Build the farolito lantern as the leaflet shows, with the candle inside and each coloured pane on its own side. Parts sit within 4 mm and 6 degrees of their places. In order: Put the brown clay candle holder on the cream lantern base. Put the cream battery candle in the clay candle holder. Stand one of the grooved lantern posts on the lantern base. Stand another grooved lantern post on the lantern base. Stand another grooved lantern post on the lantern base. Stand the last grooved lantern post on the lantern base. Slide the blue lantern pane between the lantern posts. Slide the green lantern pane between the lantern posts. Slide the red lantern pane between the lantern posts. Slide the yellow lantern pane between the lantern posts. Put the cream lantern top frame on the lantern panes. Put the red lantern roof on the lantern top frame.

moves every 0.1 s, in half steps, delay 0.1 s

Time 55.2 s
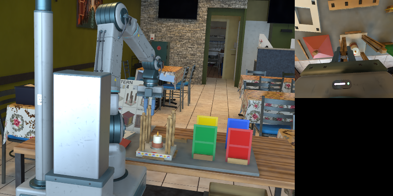C510 R503587618500600500598500479020e466486551

R500512500
R500512500
R500510500
hold
hold
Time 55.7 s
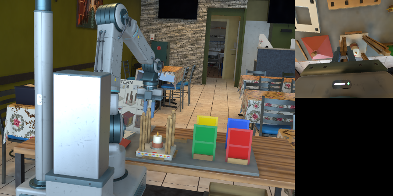C510 R503590618500600500598500479020e466486553

R500504500500500500518
R500498500
R500480500
R500454500500504500500
R501432499500516500500
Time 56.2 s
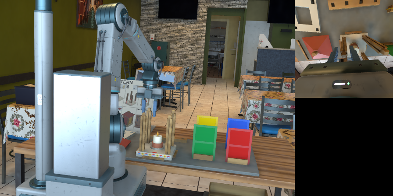C510 R503587618500600500598500479038e466486552

R508422500500528500500
R521426501500534500500
R538440503500538500500
R558462505499538501500
R577482506499538501500
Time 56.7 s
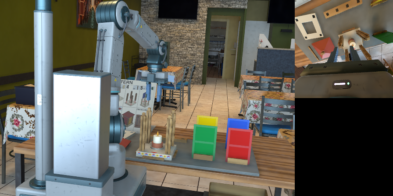C510 R509569619500600500588500453038e467484545

R592500506500538500500e506516558
R601512506500538500492e511522570
R604518506500538500500e521528574
R606518506501538499500e531532572
R605518507501538499500
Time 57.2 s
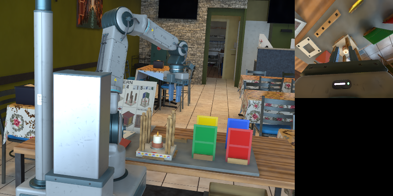C510 R533571620499600499567500426030e470489560

R605516507501540499500
R605518507500540500500
R605516505500538500500
R604518506501538499500
R605518507501538499500
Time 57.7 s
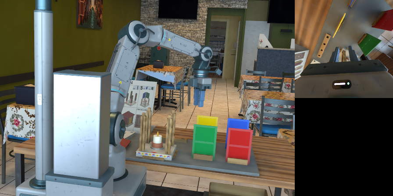C510 R561575622499600500537500407030e484500578

R605518507500538500500
R605518507500538500500
R604516506501538499500
R604516506501538499500
R598516506501536499500
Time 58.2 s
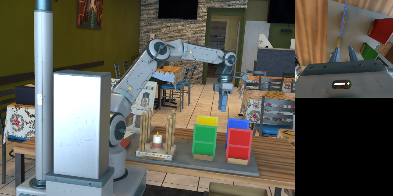C510 R588579623500600500503500400030e506517586

R589520507500532500500
R564522507501526499500
R540526507503520500500
R516518506
R507510504500504500500
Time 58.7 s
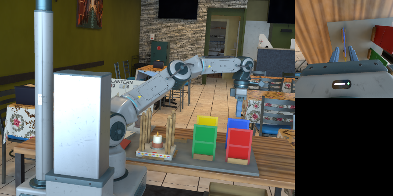C510 R605585625499600500479500402030e527536584

hold
hold
R500500500
hold
hold
R500516497
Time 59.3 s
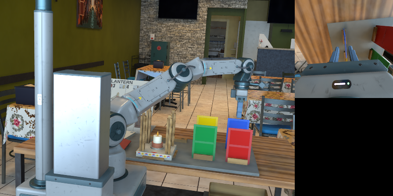C510 R606586625500600500478500402030e529539584

R501530493
R500538494
R500534497
R500528500
R500522500
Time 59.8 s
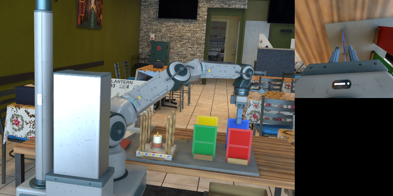C510 R606593624500600500478500402030e527538586

R500514500
hold
hold
R500500500500502500470
hold
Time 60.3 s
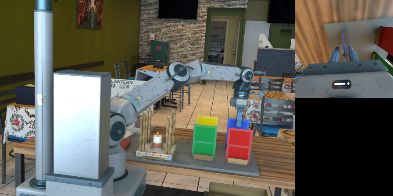C510 R606596624500600500478500402029e527538586

hold
hold
R499496499
R499482499
R499464499
R497456497500496500500
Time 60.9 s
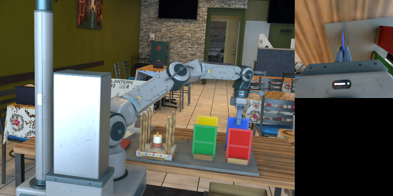C510 R606593624500600500478500403003e527538586

R494452495500492500500e496488496
R486438492500484500500e484476494
R473422488500474500500
R455416483500468500500
R438420481499464499500
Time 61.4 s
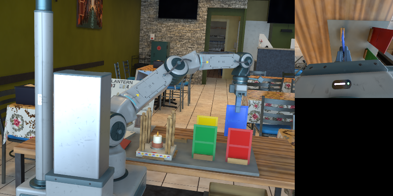C510 R602577622500600500492500400003e524532584

R421432482499464499500
R407444482500464500500
R402456482499464501500
R399460483499464501500
R399462483497464500500e409432462
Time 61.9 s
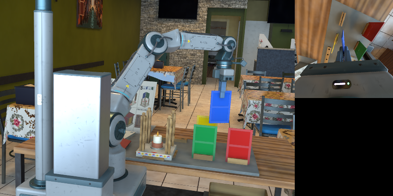C510 R580562618500600500524500403003e502510581

R399460480499464499500e413438455
R399462483500464500500
R399462483499466501500
R399462483499466501500
R398460484499464501500
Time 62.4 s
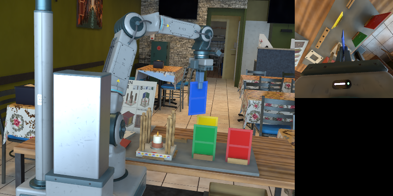C510 R553553613500600500554500416003e481494567

R398460484500464500500
R399460483500466500500
R399462483499466501500
R399462483499464501500
R399462483499464501500
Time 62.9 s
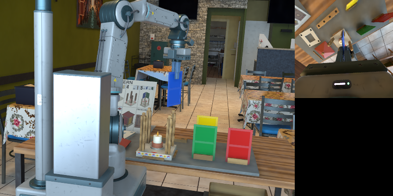C510 R527543609500600500578500437003e471484543

R400462484500466500500
R410476485499466501500
R422494487499466501500
R443518491499468501500
R462536494500472500500
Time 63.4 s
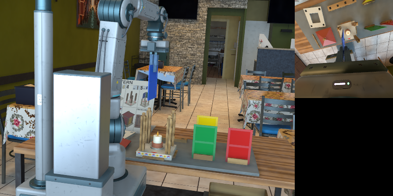C510 R504537605500600500594500465003e471482524

R480546498501478501500
R493544499500484500500
R500528500
R500514500
R500504500
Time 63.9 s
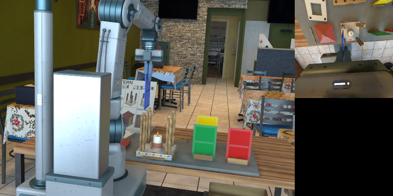C510 R500547605500600500598500479003e472482521

hold
hold
hold
R501502501
R501506501
R503510503499500501500
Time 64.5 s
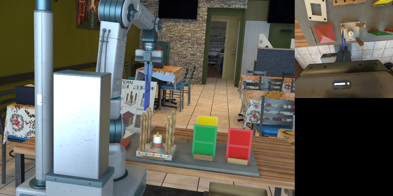C510 R500548605500600500598500479003e472482522

R501512501
R501512501
R500512500
R500512500
R499512501
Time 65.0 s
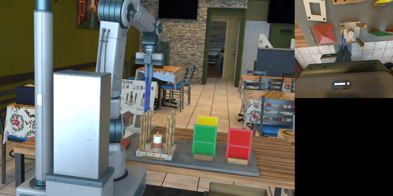C510 R501551605500600499598500479003e472482523

R500512500
R499512499
R500512500
R500510500
R500508500
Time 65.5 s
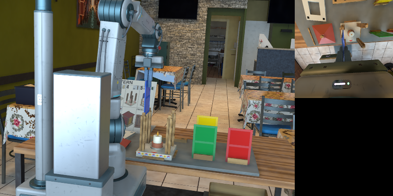C510 R500554605500600499598500479003e471482523

hold
hold
R500520500
R500544500
R500566500
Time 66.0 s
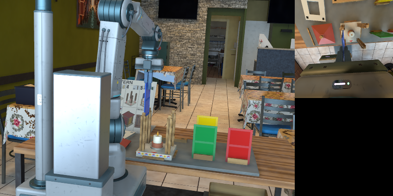C510 R500557605500600499598500479003e471482524

R500574500
R500580500
R501580499
R501578499
R501572499
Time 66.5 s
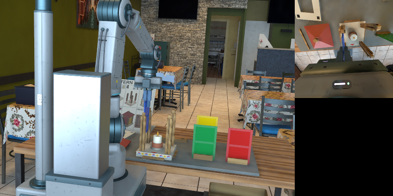C510 R500577605500600499598500479003e470482530

R499556499
R500540500
R500528500
R500522500
hold
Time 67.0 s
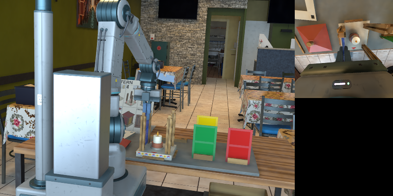C510 R500589605500600499598500479003e468483538

hold
R500500500
hold
R500500500500500500521
hold
hold
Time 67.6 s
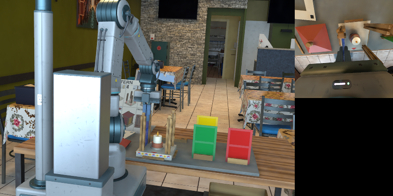C510 R500590605500600499598500479007e468483539

hold
R500496500
R500480500
R500458500500502500500
R501444499500512500500
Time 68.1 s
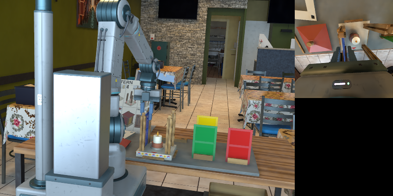C510 R500588605500600499598500479024e468483538

R501440499500524500500
R507440498500532500500
R511444497500538500500
R521456495500540500500
R528466493500538500500
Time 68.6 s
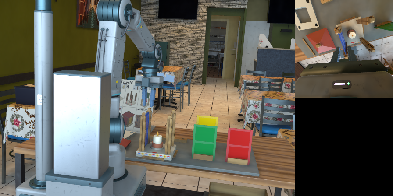C510 R502573604500600500589500455024e470482529

R536480490499538501500
R545490490500540500500
R556502487500540500500
R560510485500538500506
R566518482500538500500
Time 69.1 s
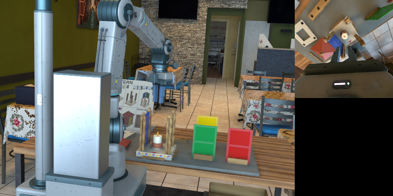C510 R513569601500600500568500426024e471482529

R567522483500538500500
R569520482500538500500
R569520482500538500500e502506548
R569520482500540497500
R567522483500538497500
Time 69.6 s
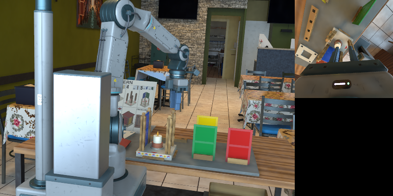C510 R531575596499600500539500408030e472483539

R569522482500538500500
R570520483500538500500
R569520485500540500500
R567520483501538499500
R564520483501536499500
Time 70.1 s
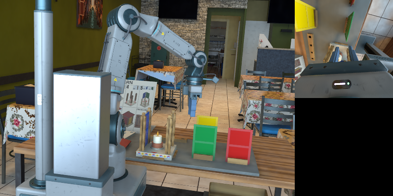C510 R549580592499600500504500400030e475487554

R559518484500534500500
R546514488500528500500
R534510490499520499500
R520506494499510499500
R510504498500506500500
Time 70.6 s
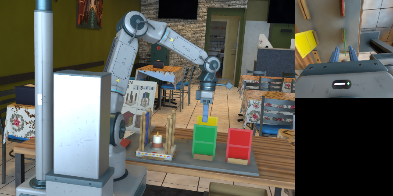C510 R561584589500600500479500402030e483492564

hold
R501500499
hold
hold
hold
R497518500
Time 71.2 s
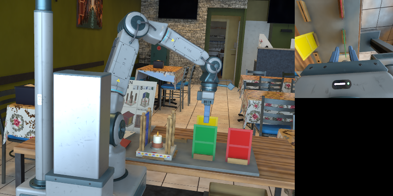C510 R562584588500600500478500402030e484493565

R496536499
R497544497
R499540499
R500534500
R500528500
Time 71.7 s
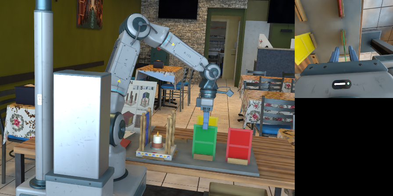C510 R561592588500600500478500402030e485495568

hold
R500504500
hold
R500500500500500500470
hold
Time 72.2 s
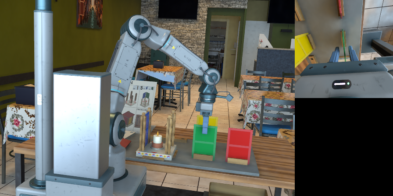C510 R561596588500600500478500402030e486496569

hold
hold
R500490500e493500502
R500472500
R500454500
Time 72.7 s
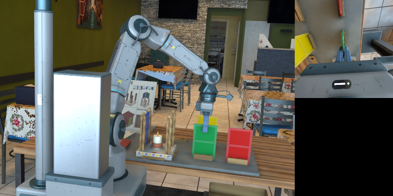C510 R561594588500600500478500402003e486496569

R500438500
R500422500
R500404500
R494394503
R486392506500500500500
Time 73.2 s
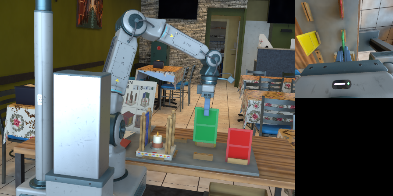C510 R561575588500600500478500402003e482492562

R468402517
R446416532
R427436544
R414454551
R409466554
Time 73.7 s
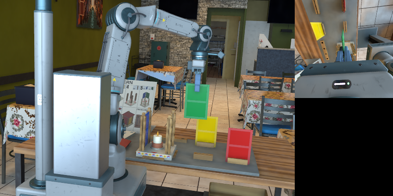C510 R549553596500600500478500402003e475486551

R406470554
R406472554
R410472553
R420476548
R434484539
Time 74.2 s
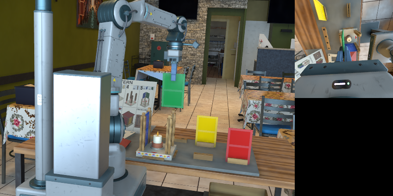C510 R525545610500600500478500402003e469484542

R453500527
R475520515501498501500
R490526507
R497518500
R499508499
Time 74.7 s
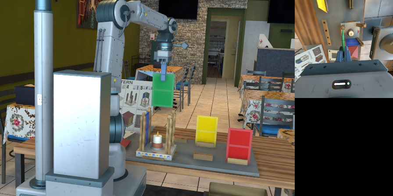C510 R517547615500600500479500402003e468484542

R500504500
hold
hold
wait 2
R500502503
R499504504497500500500
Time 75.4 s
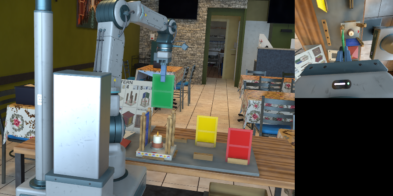C510 R517548615500600500479500402003e468484542

R499508504
R499510501
R500510497
R501510499
R500512500e493500505
